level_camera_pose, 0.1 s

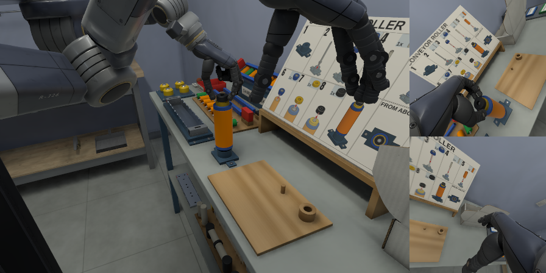R 115 105 292, 0 100 0, 100 0 -1, 96, tips 15 -12 123, 21 106 124, 4 106 125, -13 107 122, -28 104 102. L 28 219 623, 0 100 0, -99 0 10, 30, tips 15 -24 124, 24 -69 125, 7 -70 126, -9 -40 65, -21 -39 58. Base. Camera 412, -3 48 88, 100 7 0
R529526323500600500600500499096t500500500i500500500m500500500r500500500l500500500 L507555406500600500401500510030t500500500i500500500m500500500r500500500l500500500 B500500500

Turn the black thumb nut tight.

L507555406500600499404499472030
